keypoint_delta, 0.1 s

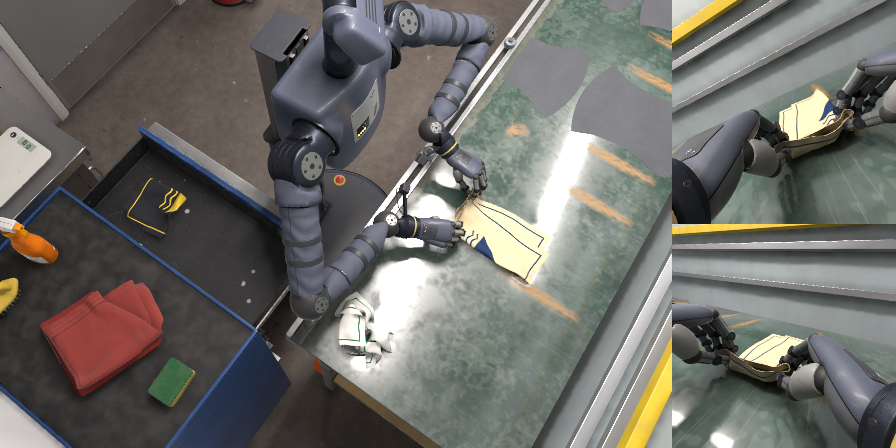R 310 1545 635, 58 74 35, 80 -41 -44, 0, tips 17 45 121, 22 59 125, 4 58 124, -13 54 122, -28 57 109. L 363 1545 731, 23 88 -43, -80 42 43, 0, tips 15 -46 121, 22 -57 125, 4 -56 124, -12 -53 122, -27 -55 109. Base. Camera 1581, -1 92 38, 100 2 0

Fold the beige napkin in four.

R513478493495503503495504502t501511495i499489496m500496498r500500500l500500500 L513478492495502505496503504t502490496i499510496m500503499r500500500l500500500 B500500500
